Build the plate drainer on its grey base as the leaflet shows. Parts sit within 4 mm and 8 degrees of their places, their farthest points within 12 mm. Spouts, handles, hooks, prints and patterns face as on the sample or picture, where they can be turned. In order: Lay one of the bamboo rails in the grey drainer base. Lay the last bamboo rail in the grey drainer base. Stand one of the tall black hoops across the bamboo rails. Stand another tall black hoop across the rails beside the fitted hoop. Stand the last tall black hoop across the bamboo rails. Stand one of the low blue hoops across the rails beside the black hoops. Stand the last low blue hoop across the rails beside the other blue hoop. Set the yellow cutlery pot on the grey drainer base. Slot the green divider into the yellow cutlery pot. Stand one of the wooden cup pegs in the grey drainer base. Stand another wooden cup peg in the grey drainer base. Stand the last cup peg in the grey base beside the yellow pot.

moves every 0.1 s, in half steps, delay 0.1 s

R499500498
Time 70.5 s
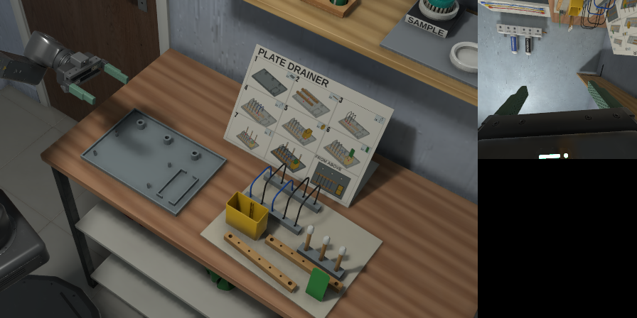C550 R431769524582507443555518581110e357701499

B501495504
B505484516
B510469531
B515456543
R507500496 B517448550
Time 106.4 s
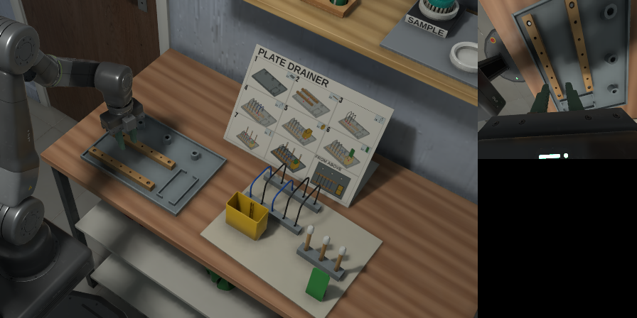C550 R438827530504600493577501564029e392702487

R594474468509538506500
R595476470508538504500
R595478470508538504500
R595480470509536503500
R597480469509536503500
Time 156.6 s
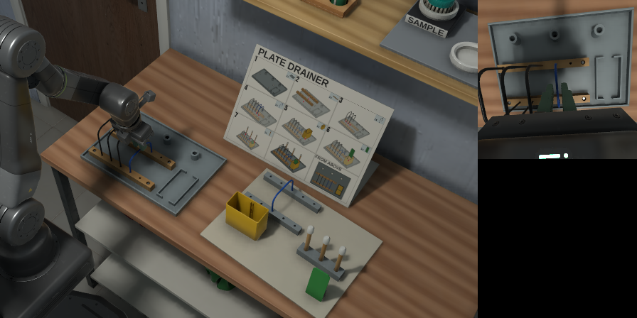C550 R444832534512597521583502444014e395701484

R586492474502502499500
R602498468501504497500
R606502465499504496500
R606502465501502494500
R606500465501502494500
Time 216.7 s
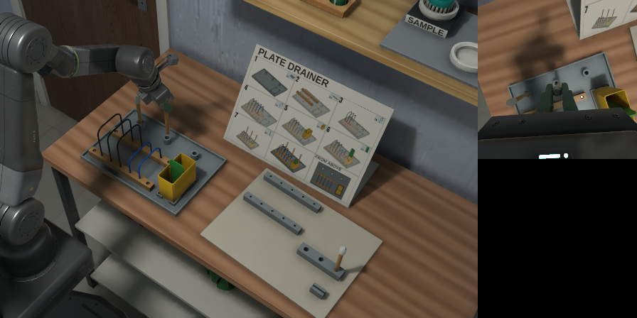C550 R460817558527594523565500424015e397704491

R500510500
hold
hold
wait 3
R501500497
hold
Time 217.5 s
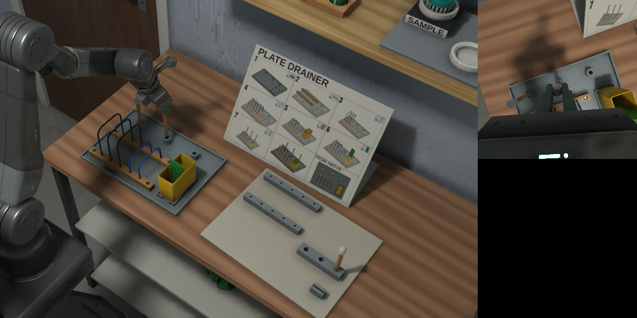C550 R459820559527594523565500424015e397705493

R499500496
hold
hold
hold
R500502500
R500508500
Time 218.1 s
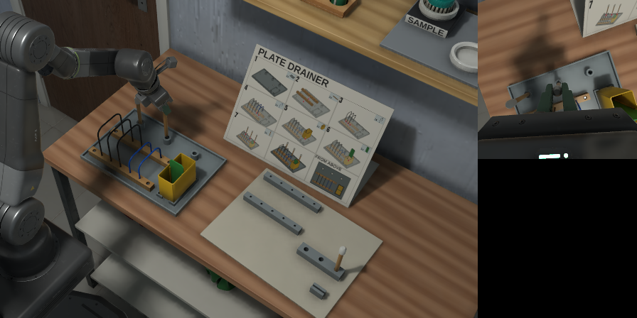C550 R460820558527594523565500424015e398705492

R499510498
R499510498
R499510498
R499510498
R499510498
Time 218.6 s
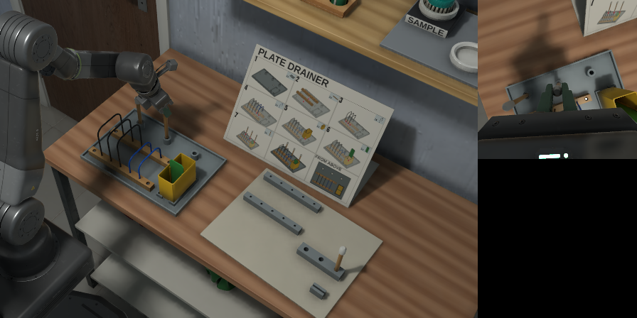C550 R460823558527594523565500424015e398706494

R499510498
R499512498
R501512497
R501514497
R498514497
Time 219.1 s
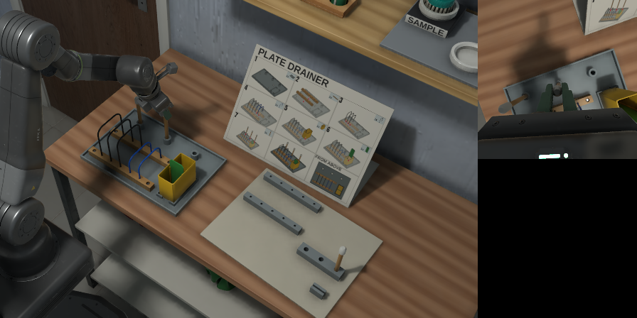C550 R460825559527593524565501424015e399706496

R499514498
R499514498
R499514498
R498512497
R499508496
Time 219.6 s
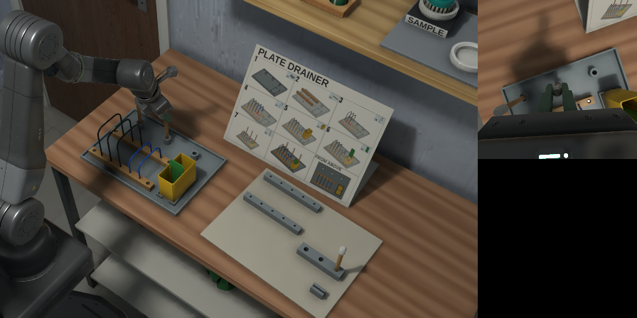C550 R460828559527593524565500424015e400707498

hold
R499508498
R499508498
hold
R499506498
R499502498500500500510
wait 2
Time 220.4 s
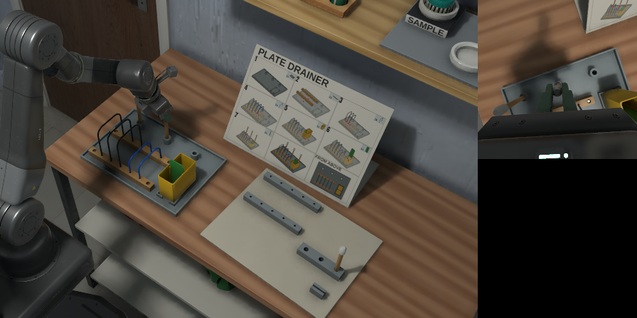C550 R460828558527593524565500424015e400707497

hold
hold
hold
hold
hold
R499484498
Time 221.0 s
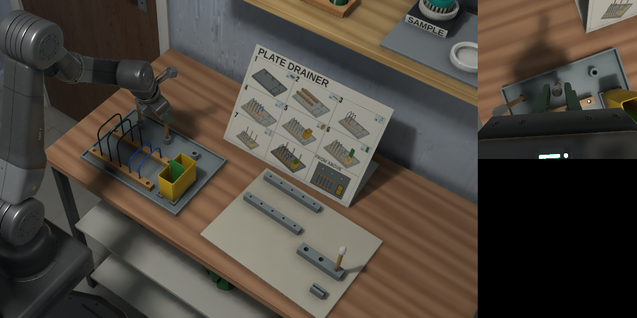C550 R460829558527593524565500424025e400708498

R499470498
R498456497
R501450494
R513454487
R527464472
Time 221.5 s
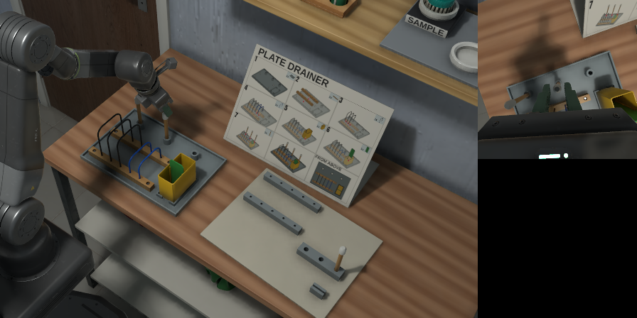C550 R460819558527593524565500424025e398705493

R548472453
R567478434
R577482425
R579486423
R580488422
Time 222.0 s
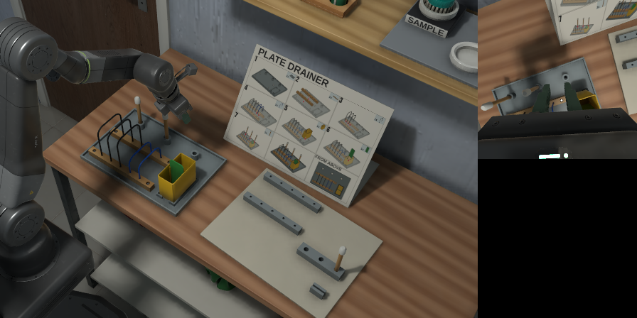C550 R476813543527593524565501424025e401703485

R579492421497500499504
R579492421
R580492422
R580492422
R579494423
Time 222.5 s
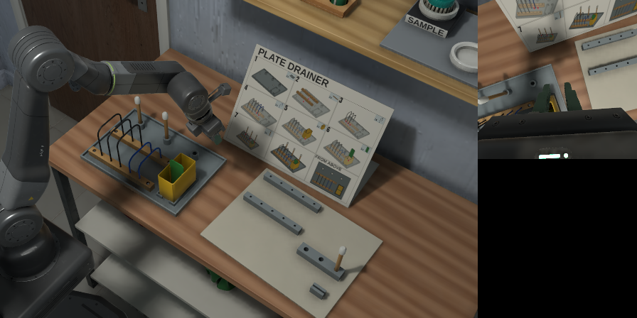C550 R498811523526594523565500424029e410704479

R579494423
R579494423
R579496421
R578496422
R579496423
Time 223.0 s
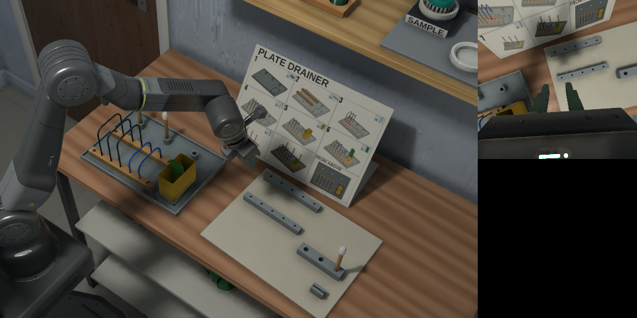C550 R520810502526594523565500424029e423708474

R579496423
R578496422
R578496422
R579498423
R579498423
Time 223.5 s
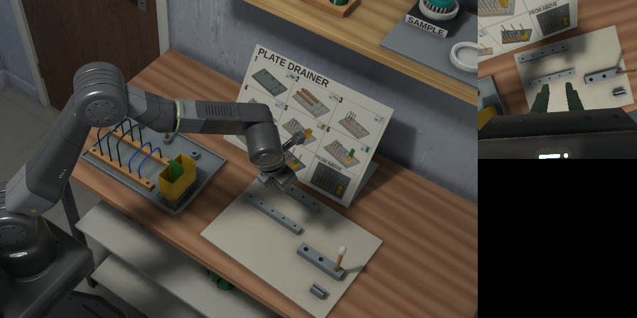C550 R542809482526594523565500424029e439716468

R579498423
R579500423
R579502423
R576504423
R572508428
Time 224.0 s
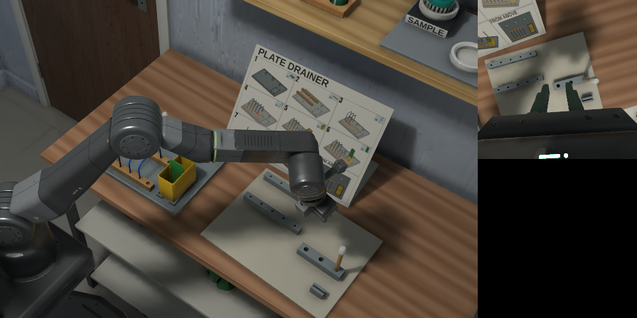C550 R564810461526594523565500424029e456731460

R565512435
R549516451
R533520466501500497500
R515520483
R503518493
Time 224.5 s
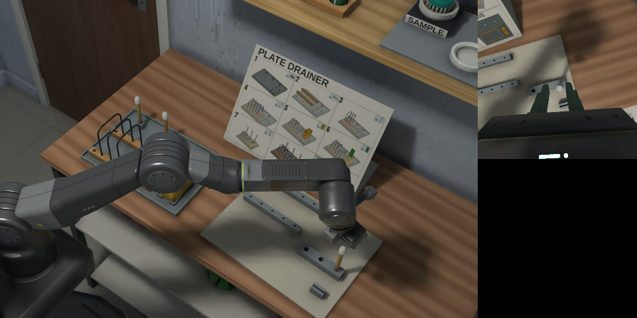C550 R578815448527593523566500425029e470749452

R497508499
R497502499500500500500
hold
R497498499
hold
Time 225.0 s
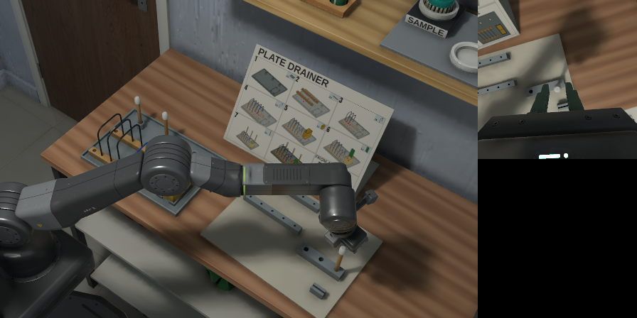C550 R578817447527593523566500425029e471751452

hold
R496498501
R495498503
hold
R496496501
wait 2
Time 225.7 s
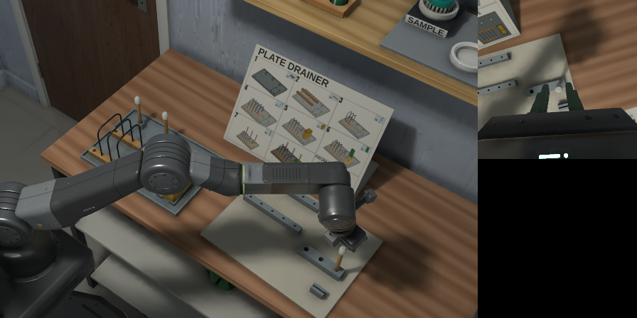C550 R578817448527593523566500425029e471751452

R499510498
R499524498
R496540498
R495544496
R496536498
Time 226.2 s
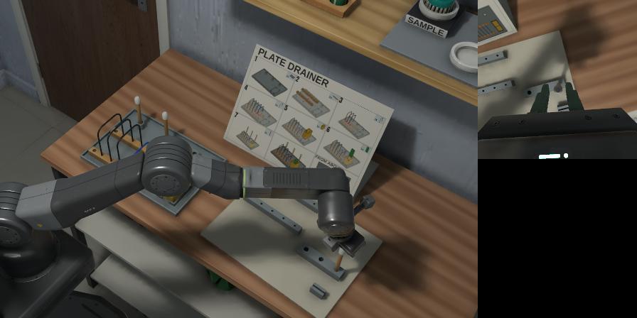C550 R578823448527593523566500425029e472752452

R497524499
R497510499
R497502499
hold
R497498499500500500471
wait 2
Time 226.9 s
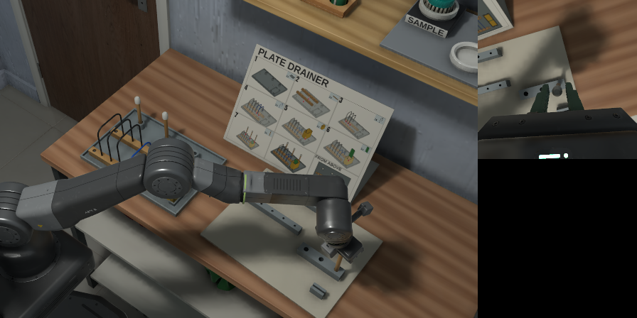C550 R578828447527593523566500425029e472753452

hold
hold
hold
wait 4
R497486499
R497474499
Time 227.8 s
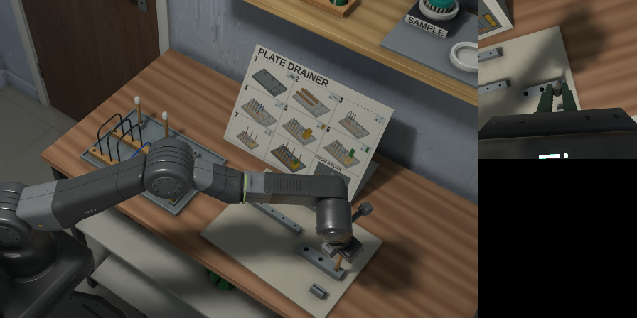C550 R578828447527593523566500425015e472754452

R496464501
R494460502
R483460514
R468466528
R447472550
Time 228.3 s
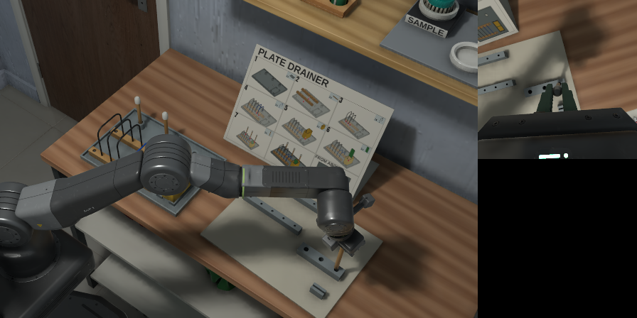C550 R577820448527593523566500425015e470750452

R431476565
R423480575
R421484577
R421488577
R418490576
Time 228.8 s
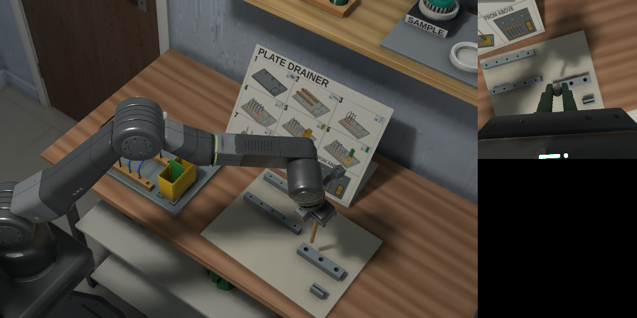C550 R560814465527593523566500424015e456730461

R420492578
R420492578
R420494578
R420494578
R421494577
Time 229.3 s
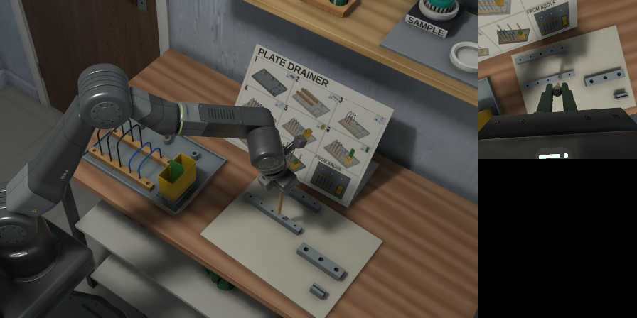C550 R539813486527593523566500424015e439717469

R421494577
R420496578
R420496578
R420498578
R421498577
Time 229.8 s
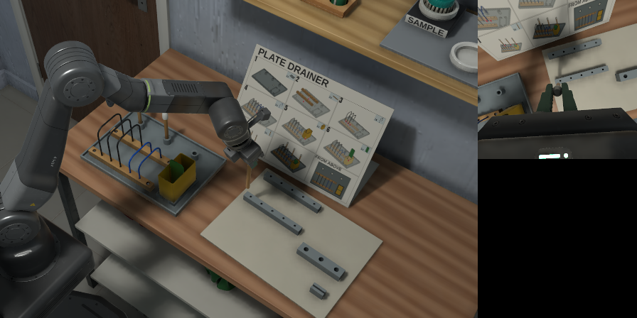C550 R518812507527593523565500424015e424709476

R420500578
R420500578
R420502578
R421504577
R425508572501502502500
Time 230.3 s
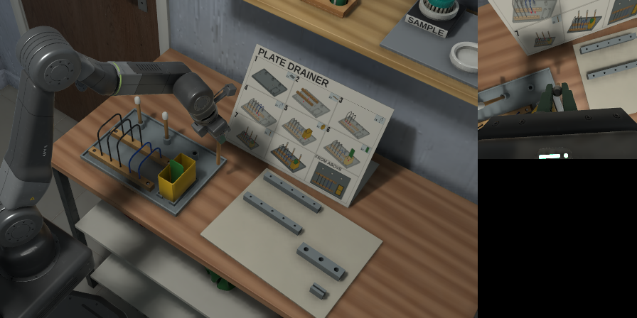C550 R497812528527593523565500424015e412705481

R434512563
R448518549
R465524533
R481522515
R493520504
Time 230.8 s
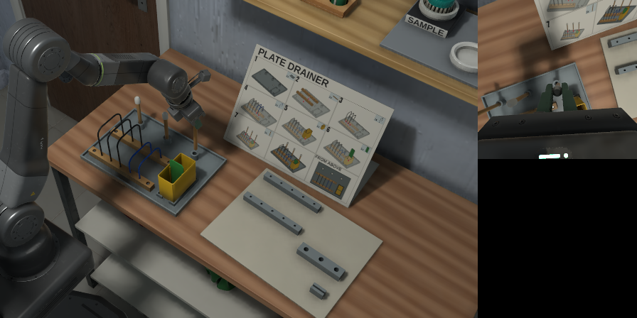C550 R482817543527594523565500424015e407705487

hold
R499502498
hold
hold
hold
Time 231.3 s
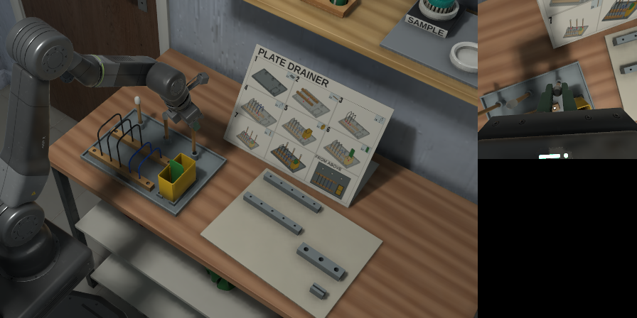C550 R481820543527594523565500424015e407706489

hold
R499500498
R501500497
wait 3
R497500499
R499504498
R499508498
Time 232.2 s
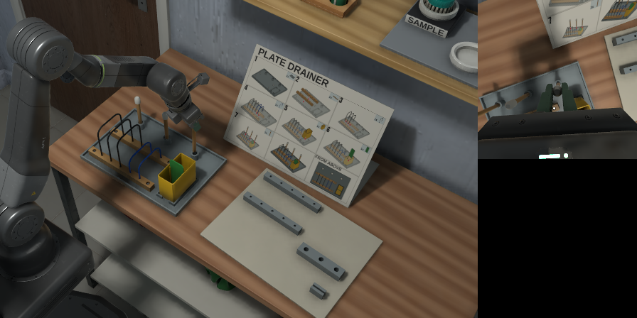C550 R482820543527594523565500424015e408706489

R500510500
R500510500
R499510498
R498510497
R497510499
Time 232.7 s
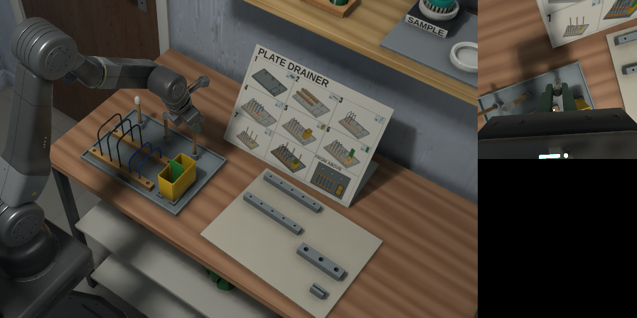C550 R482823543527594523565500424015e409707490

R497510499
R499512498
R498512497
R498514497
R499514498
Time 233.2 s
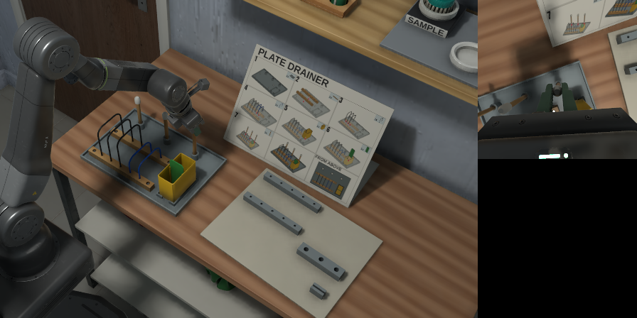C550 R482825543527593523565501424015e410708491

R499514498
R499512498
R499512498
R499510498
hold
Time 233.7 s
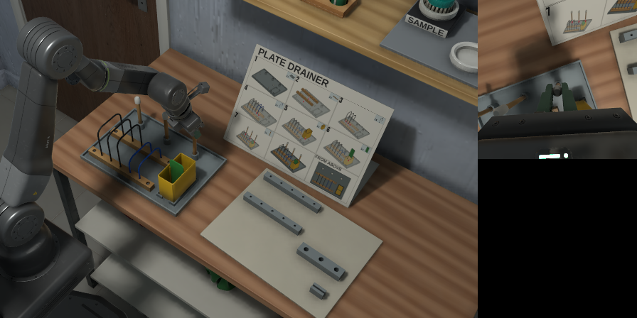C550 R482828543527593524565501424015e411709493

hold
R499504498
R499502498499500498510
hold
hold
hold
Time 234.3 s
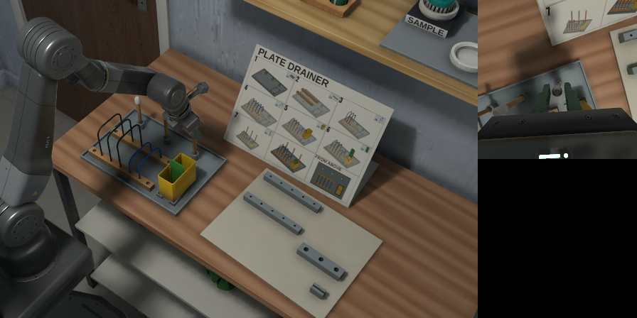C550 R482828543527593523565500424025e411709493

hold
hold
R499486498
R499470498
R497452499
R495444496
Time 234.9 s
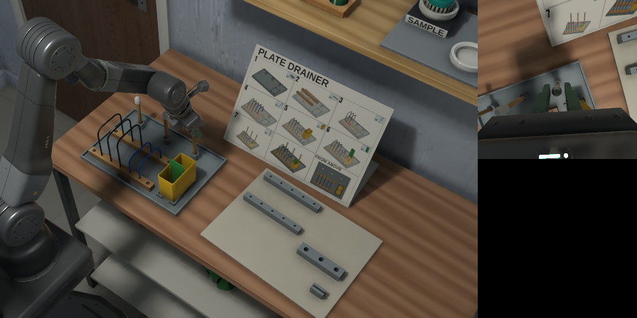C550 R482826543527593523565500424025e410708492

R489450481500498500500
R483460461500494500500
R472466437500488500500
R462468417501484502500
R458468408500482500500
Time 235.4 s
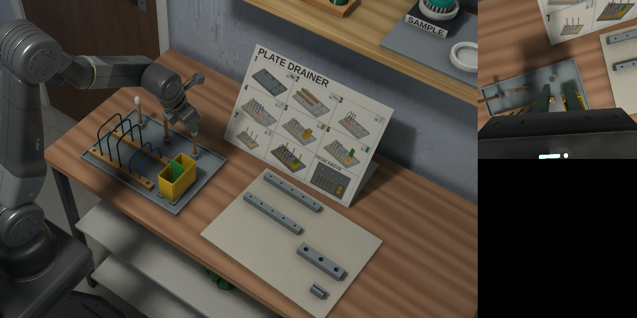C550 R479814536526593525568500427025e402702481

R458464408500480500540
R457462411498480501540
R461462416498482501540
R467470428498486501534
R474476443500492500500
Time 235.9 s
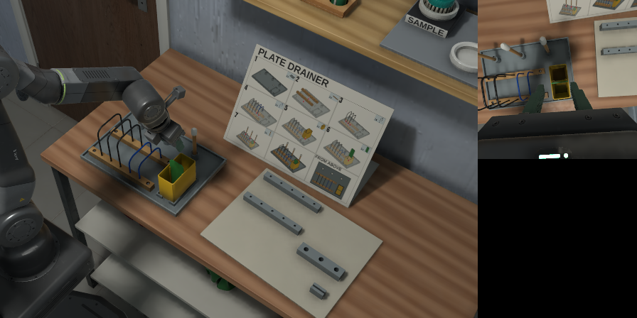C550 R468805512521593529580500440057e387696462

R482484462500496500500
R489490476
R495496489
hold
hold
